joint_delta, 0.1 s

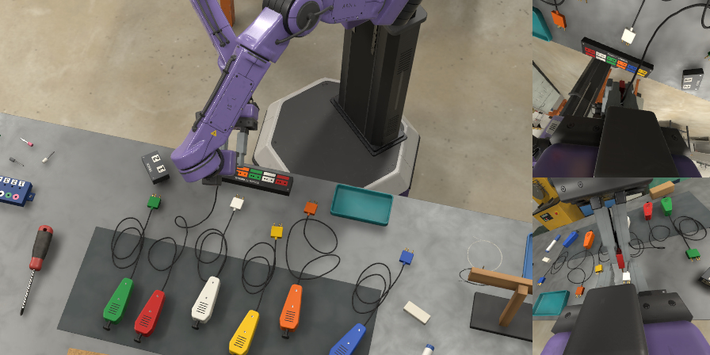R joints 84 -8 74 78 6 37 -96, 508 297 116, 54 74 -39, 76 -63 -16, 30. L joints 123 0 -22 67 60 -107 62, 525 310 135, -41 -27 -87, 76 -63 -16, 9. Torso joints 767. Camera 908 1184 1755, -24 -43 -87, -86 51 -2

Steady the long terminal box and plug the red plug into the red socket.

R508516501529495513502500 L511500497510497497496491
